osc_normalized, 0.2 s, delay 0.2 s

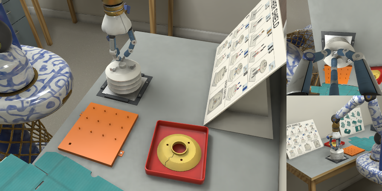R 383 178 115, 0 0 -100, 88 -48 0, 21, tips 0 -19 147, 16 9 147, -16 9 147. Base. Camera 729 -473 614, -28 67 -69, 94 34 -6

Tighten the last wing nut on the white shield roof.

[0.000, 0.000, 0.000, -0.012, 0.004, 0.683, 0.71, 0.000, 0.000, 0.000, 0.000, 0.000, 0.000, 0.000, 0.000, 0.000, 0.000, 0.000, 0.000]
